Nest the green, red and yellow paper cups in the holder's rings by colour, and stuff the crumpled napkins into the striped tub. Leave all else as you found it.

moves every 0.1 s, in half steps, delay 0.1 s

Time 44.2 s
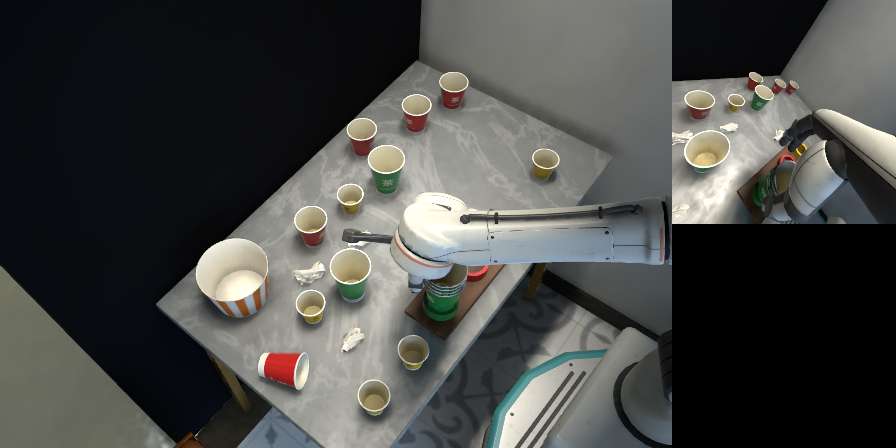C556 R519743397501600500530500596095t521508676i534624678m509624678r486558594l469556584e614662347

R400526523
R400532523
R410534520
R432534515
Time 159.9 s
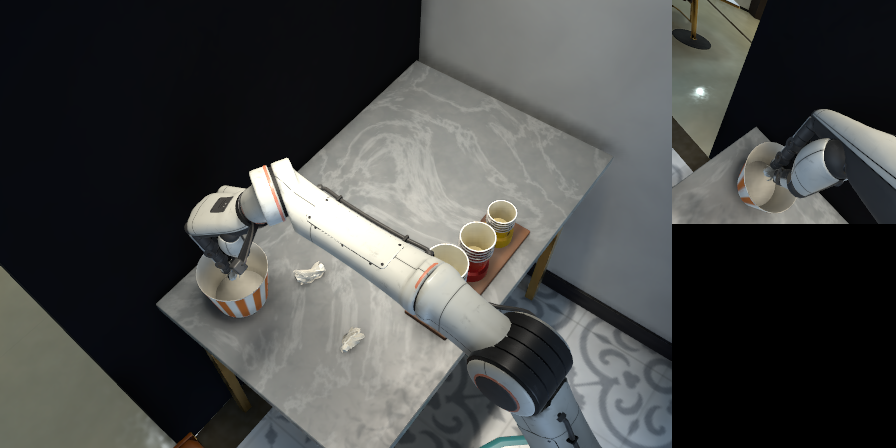C556 R435751401500600500410500543000t519552677i534567677m508573678r486561579l469559572e545688323

R502538499
R502558499t504516495i499500500m500497497r500499502l501499502
R500564500t503502498i501512502m501508499r500498505l501497507
R500558500t502493500i501520502m501515500r500497511l501498508
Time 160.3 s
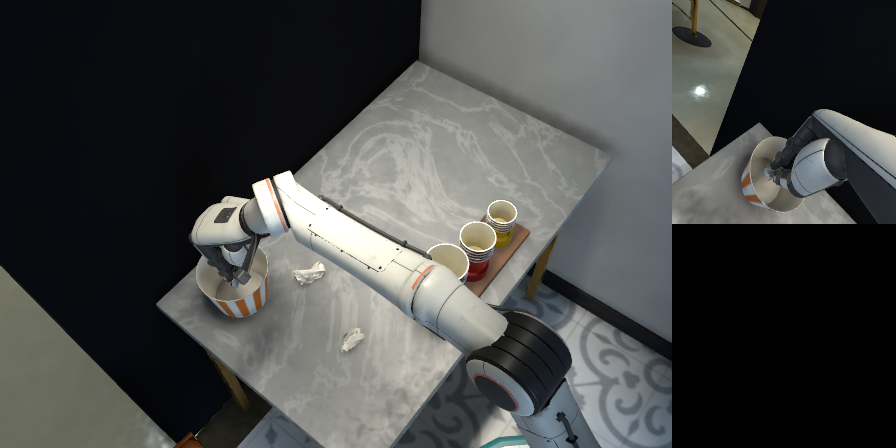C556 R435763401500600500410500543000t520553677i534571679m508576678r486560582l469558574e545688324

R502542499t501490500i501519500m500514500r500498507l501498509
R503520500t500489500i499516499m500511500l501499506
R503504500t500496500i499506499m500504500r500500503
Ri499500499m500500501l500500502
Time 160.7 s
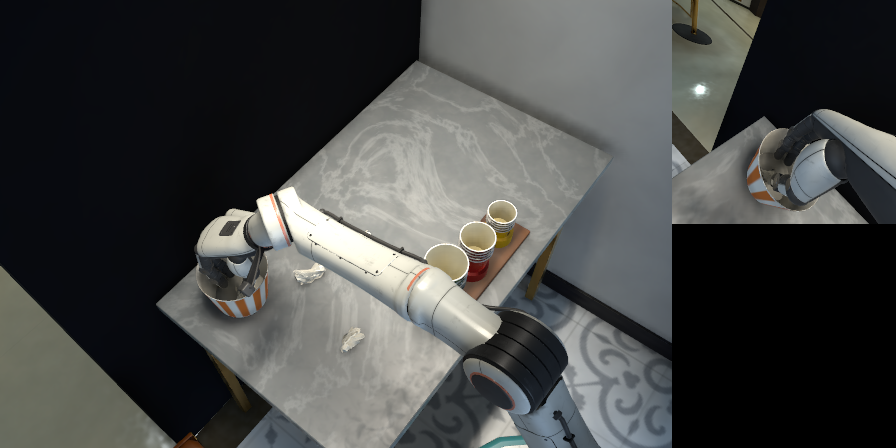C556 R435769401500600500410500543028t521542676i534591678m509591677r486558590l470556584e544689324

R502498499t500501500i500498500r500500503
Rt500501500m500499500r500500503
hold
hold
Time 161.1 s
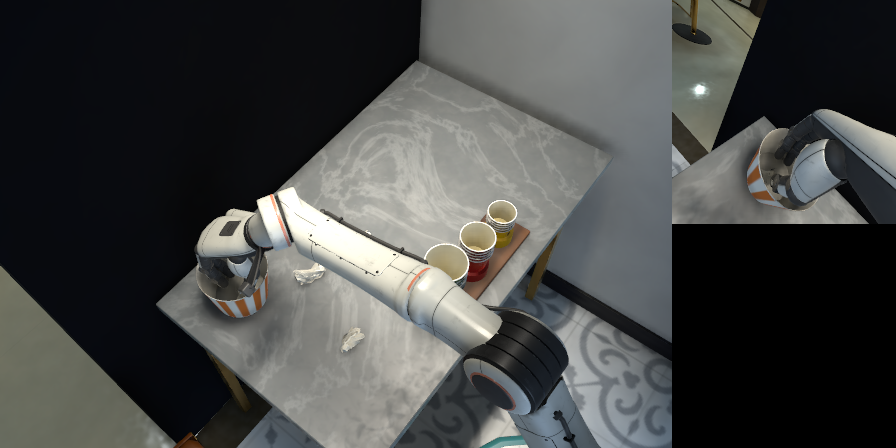C556 R435769401500600500410500543025t521543676i534590678m509589678r486558594l469556585e544689324

R502496499
hold
hold
hold
R502472499
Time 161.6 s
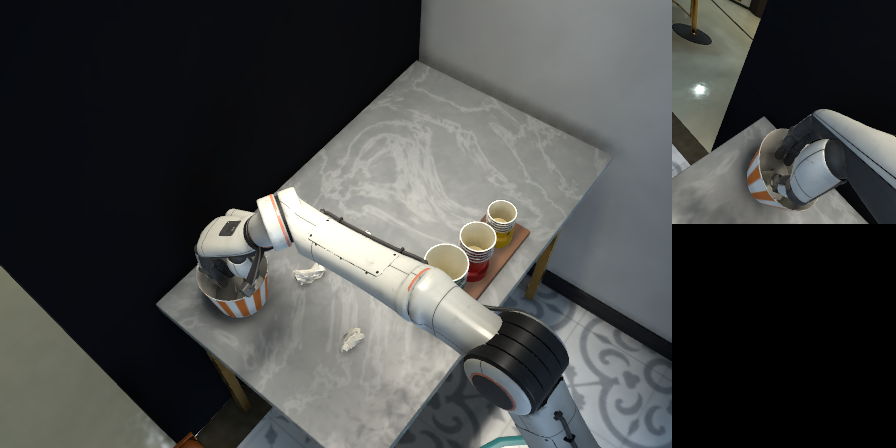C556 R435768401500600500410500543025t521543676i534590678m509589678r486558594l469556585e544689324

R503442497500502500500t500497500i500503500m500503500
R518416490500504500500t500491500i500509500m500509500
R537416482500506500500t500488500i500511500m500512500
R565442472500506500500
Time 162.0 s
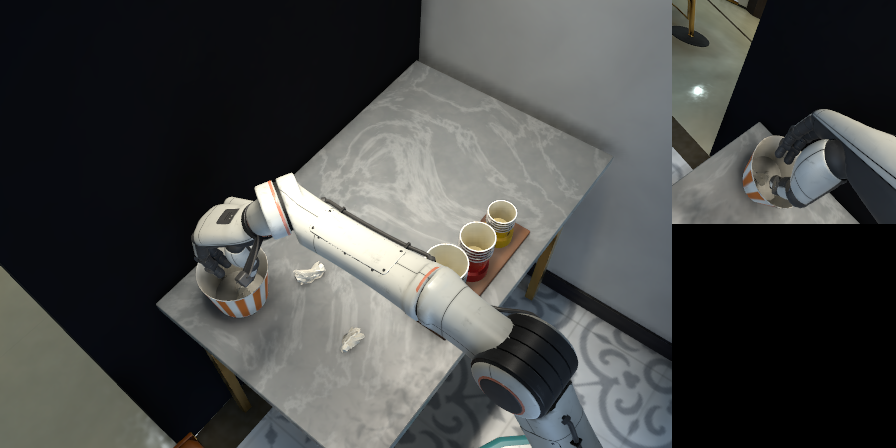C556 R438753399500600500411499546040t521536677i534597678m509598678r486558594l469556585e549685320

R588478462499506498500i500504500m500504500
R597508457499506498500
R597522454499504498500
R600532454499504498500
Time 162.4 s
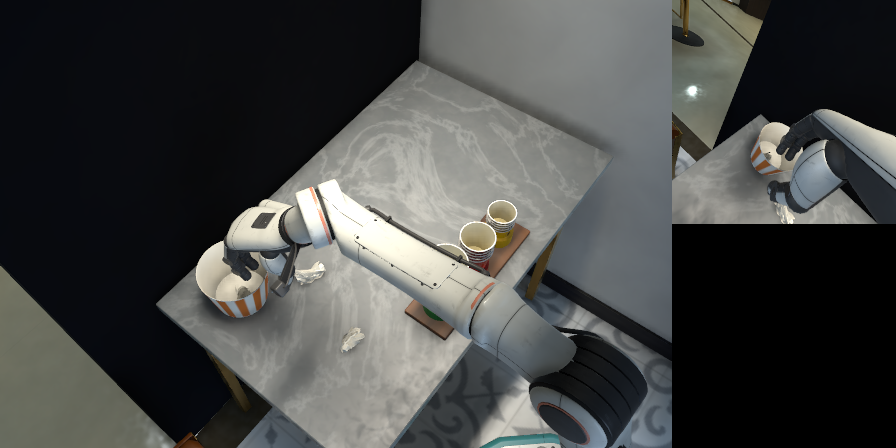C556 R458753390499600501413499549049t521531676i534601678m509602678r486558594l469556585e565677307

R597532457499504498500
R595540458497504497500
R591548459497504497500
R583560463499504496500
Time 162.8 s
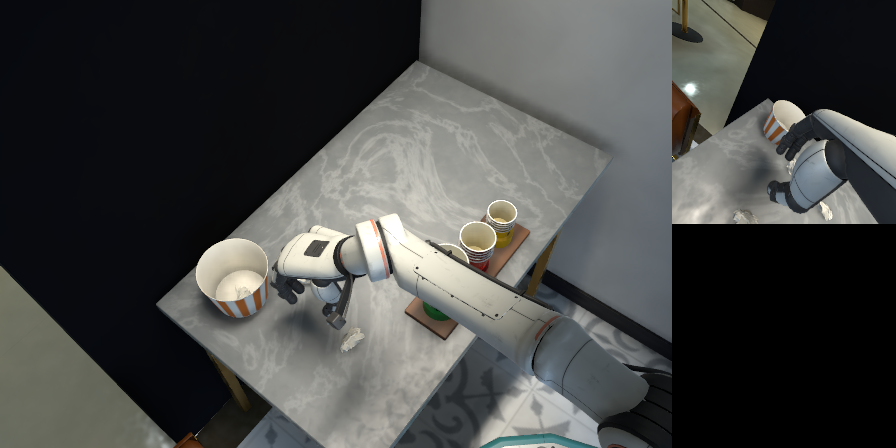C556 R478761381499600500415499552049t521531676i534601678m509602678r486558594l469556585e579674294

R574568467500504497500
R557564474499504498500
R540550483
R519528492
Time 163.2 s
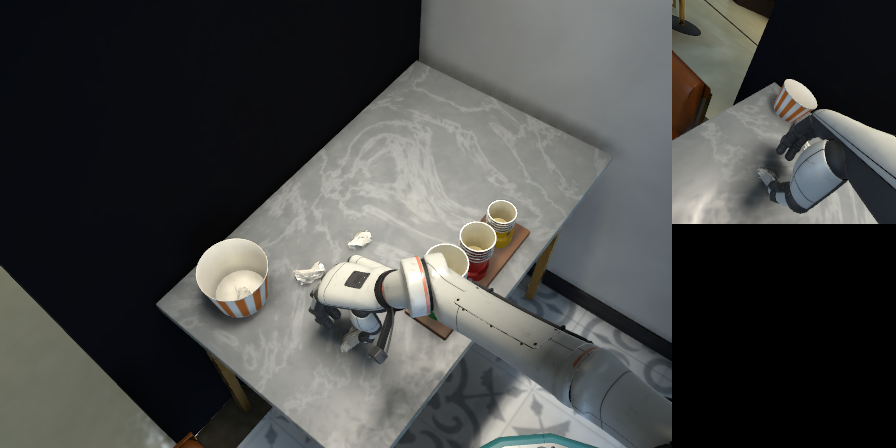C556 R490774376499600500416499555049t521531676i534601678m509602678r486558594l469556585e585674288

hold
hold
hold
R502514506
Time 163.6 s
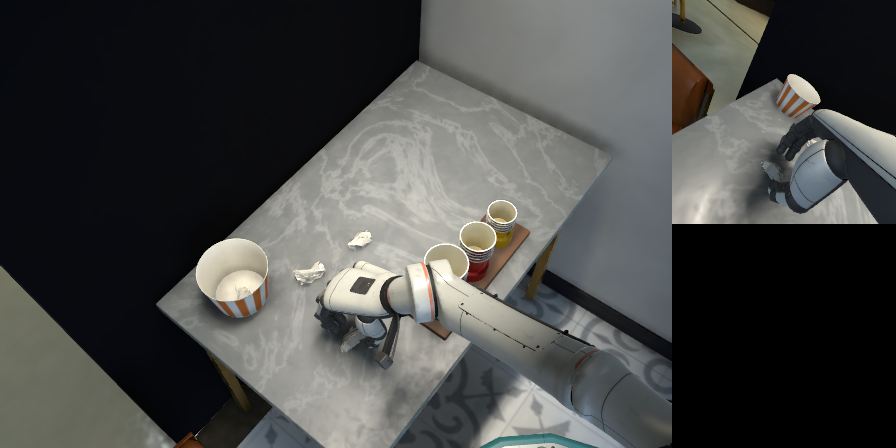C556 R491775375499600500416500554049t521531676i534601678m509602678r486558594l469556585e584674288

R503530510t500504500i500498500m500497500
R504538507t500506500i500496500m500495500
R501534502i500496500m500495500
R500520500502502499500t500504500i500496500m500495500
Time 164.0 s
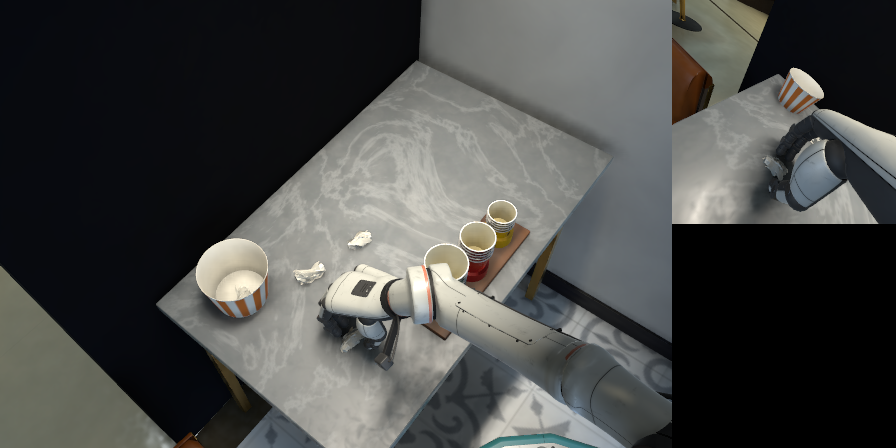C556 R492783377500600500416500554040t521536676i534598678m509597678r486558594l469556585e582674291

Rt500504500i500496500m500495500
R500502500500500500500i500496500m500495500
Rt500505500i500496500m500495500
Rt500505500i500496500m500495500
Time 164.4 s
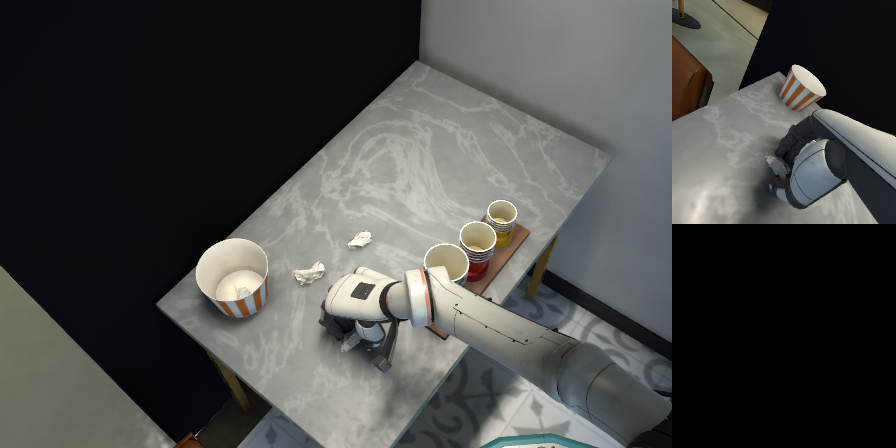C556 R492783377501600499416501555034t521537677i534593678m509591678r486558594l469556585e581674291

Rt500506500i500496500m500495500
Rt500507499i500495500m500495500
Rt500508499i500495500m500495500
Rt500508499i500495500m500495500
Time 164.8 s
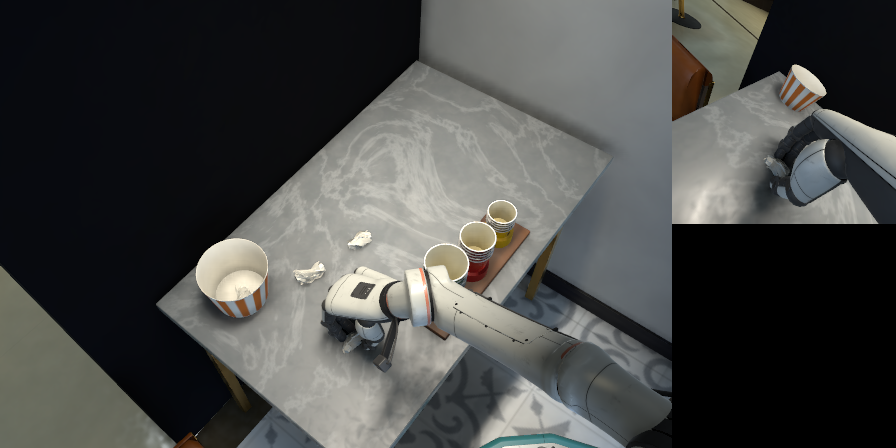C556 R492783377501600499416501555023t521541677i534587678m509585678r486558594l469556585e581674291

Ri500495500m500495500
Rt500506500i500495500m500495500
Rt500506500i500495500m500495500
Rt500507500i500495500m500494500
